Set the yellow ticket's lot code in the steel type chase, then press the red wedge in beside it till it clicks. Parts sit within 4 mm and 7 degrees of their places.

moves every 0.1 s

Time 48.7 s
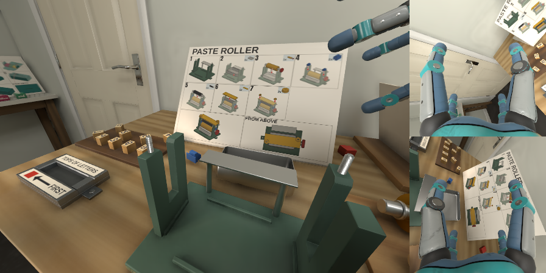C526 R551498302447547571582504558126t500427623i572500623m500572623r428500623e609529230 L423440321535539585584529453126t500573623i573500623m500427623r427500623e363479276

R500499499 L500499499
R500496499e508491498 L500496499
R500489499e520475494 L500489499e502492503
R500481499e525461493 L500481499e503485505
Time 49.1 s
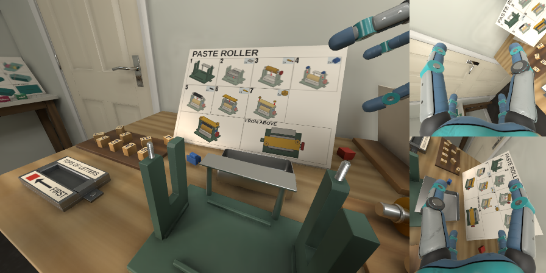C526 R551497301447547571582504558126t500427623i572500623m500572623r428500623e613527229 L423440321535539585584529453126t500573623i573500623m500427623r427500623e363480276

R500476499e523456494 L500475499e502479504
R500474500e519457496 L499473499e502477502
R500476500e513463496 L499476499e501479502
R500477499e511465496 L500478500e501480502
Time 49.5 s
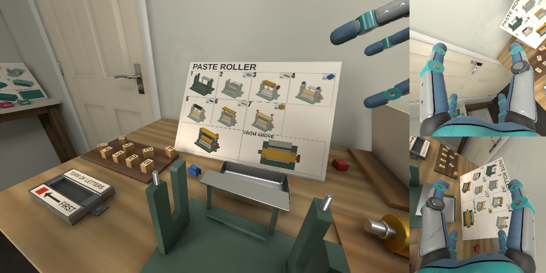C526 R551496302447547571582504558126t500427623i572500623m500572623r428500623e622518227 L423439321535539585584528453126t500573623i573500623m500427623r427500623e364479278

R500481499e510468495 L500481500e501483502
R500485499e508472494 L500484499e501487502
R500491500e506479493 L500491499e501494502
Re504489496 L500497500
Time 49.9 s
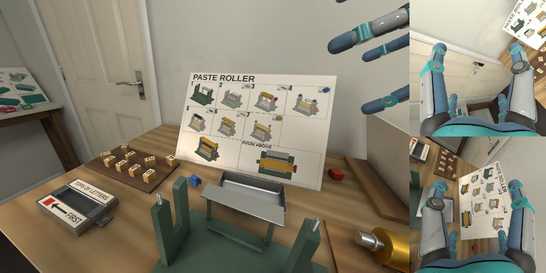C525 R551499302447547571582504558126t500427623i572500623m500572623r428500623e625513225 L423441322535539585584529453126t500573623i573500623m500427623r427500623e364481279

hold
hold
hold
R510498494
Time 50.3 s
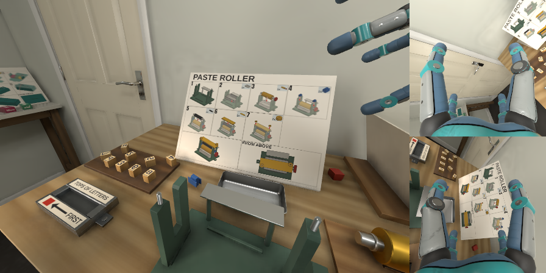C526 R551498302447547571581504558126t500427623i572500623m500572623r428500623e626512224 L423441322534539585584528453126t500573623i573500623m500427623r427500623e364480279

R522498488
R534499483
R542499480
R546499478
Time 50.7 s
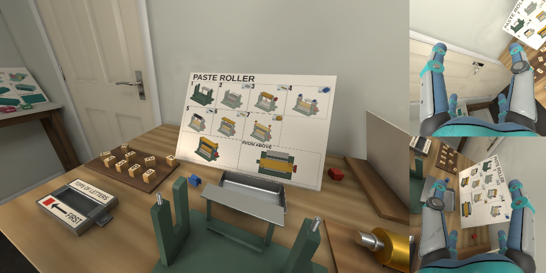C526 R567498294447547571581504558126t500427623i572500623m500572623r428500623e633509209 L423441322535539585584528453126t500573623i573500623m500427623r427500623e364480279

R547499478
R547499478e507494451
R544498479
R535499483
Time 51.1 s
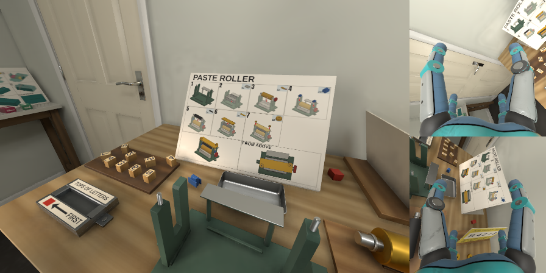C525 R586498285447547571581504558126t500427623i572500623m500572623r428500623e637506188 L423441322535539585584528453126t500573623i573500623m500427623r427500623e364481279

R525499488
R513499494
hold
R500499500
hold
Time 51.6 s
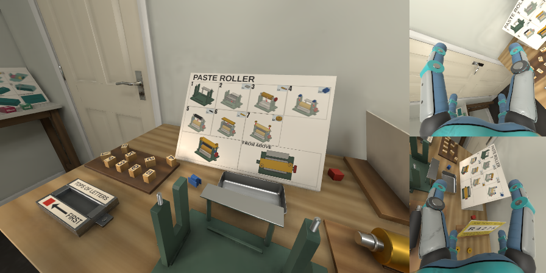C525 R591499283447547571581504558126t500427623i572500623m500572623r428500623e637506182 L423441322535539585584528453126t500573623i573500623m500427623r427500623e364481279

hold
hold
R500498500
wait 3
R499498499 Li501500499r499500499
Li507500497r493500497
Li514500493r486500493
Li514500492r486500492
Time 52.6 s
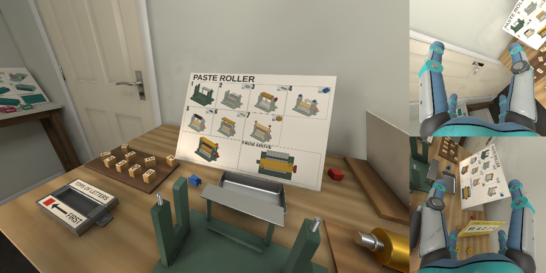C525 R591498283447547571581504558126t500427623i572500623m500572623r428500623e637506182 L423441322535539585584528453126t500573623i579500621m500427623r421500621e364481279

Li514500491r486500491
Li511500492r489500492
Li509500493r491500493
Li506500495r494500495
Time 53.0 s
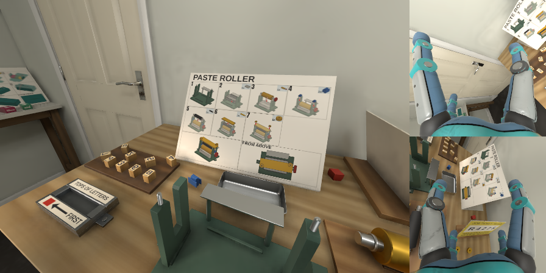C525 R591498283447547571581504558126t500427623i572500623m500572623r428500623e637506182 L423441322535539585584528453126t500573623i592500612m500427623r408500612e364481279

hold
L500503501499499498500t500492500m500509500
L501512504498498496500t500488500m500512500
R500499500 L501523509496496492500t500489500m500511500
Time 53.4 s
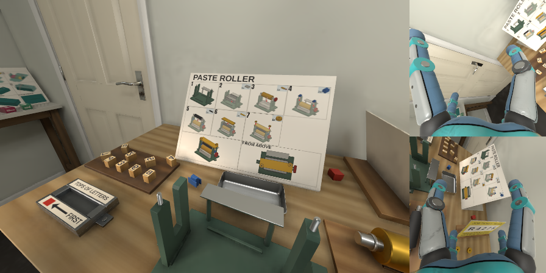C525 R591498283447547571581504558126t500427623i572500623m500572623r428500623e637506182 L423444323534539585585525454118t500566624i596500608m500435624r404500608e365483279

L502532514492493487500t500491499m500510499
L502539517489491483500t500493500m500511500
L502543518487489481500t500494500m500511500
L502543517485488480500t500495500m500512500
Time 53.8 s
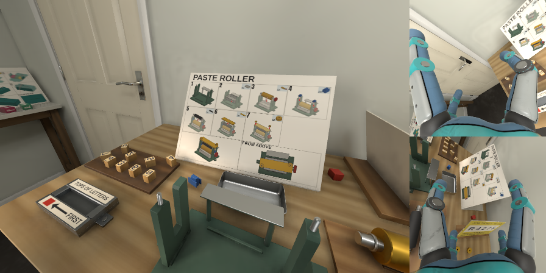C526 R591498283447547571581504558126t500427623i572500623m500572623r428500623e637506182 L424460330534544583593498464095t500556623i596500608m500447623r404500608e367497278

L503540516484487481500t500494500m500512500
L503537516483486482500t500493500m500512500
L502536516482486482500t500492500m500512500
L501534515482485483500t500492500m500512500e499507495
